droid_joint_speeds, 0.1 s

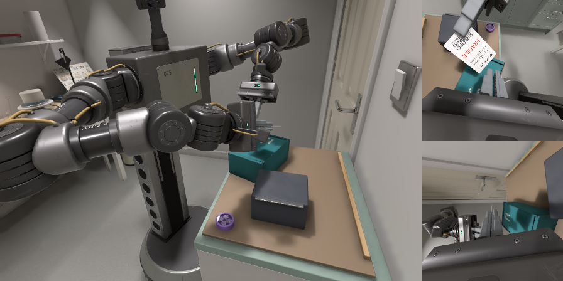R joints 88 56 -86 118 -21 13 -23, 524 -108 192, 23 92 -31, 24 -36 -90, 0. L joints 106 22 -88 119 -51 4 -69, 445 -46 168, 7 -64 -77, -99 -11 0, 5. Torso joints 694. Base. Camera 736 -605 431, -56 69 -45, 80 59 -8

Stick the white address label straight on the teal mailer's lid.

[0.02, -0.34, -0.12, -0.21, -0.20, 0.35, -0.42, 1.00, 0.00, 0.00, 0.00, 0.00, 0.00, 0.00, 0.00, 0.93, 0.000, 0.000, 0.000, 0.00]
